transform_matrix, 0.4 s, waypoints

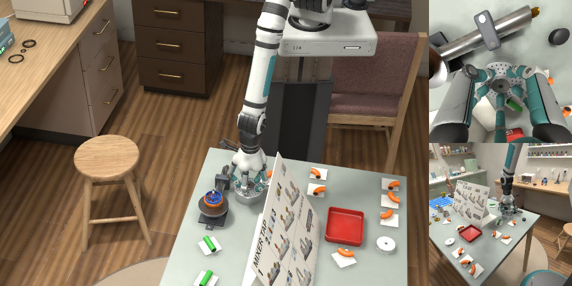R 497 -207 54, 0 0 -100, 0 100 0, 46, tips 0 -29 147, 30 -10 146, 19 26 146, -19 26 146, -31 -10 146. Base. Camera 1908 -345 1419, -76 2 -65, 2 100 0
matrix: -1.000 0.005 0.000 0.497 0.005 1.000 -0.001 -0.207 0.000 -0.001 -1.000 0.054; gripper: 0.046; thumb: 0.000 -0.029 0.147; index: 0.030 -0.010 0.146; middle: 0.019 0.026 0.146; ring: -0.019 0.026 0.146; little: -0.031 -0.010 0.146
base: 0.000 0.000 0.000

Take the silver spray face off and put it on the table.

matrix: -1.000 0.005 -0.001 0.497 0.005 1.000 -0.001 -0.208 0.001 -0.001 -1.000 0.058; gripper: 0.033; thumb: 0.000 -0.026 0.144; index: 0.025 -0.008 0.144; middle: 0.015 0.020 0.144; ring: -0.015 0.021 0.144; little: -0.024 -0.007 0.144
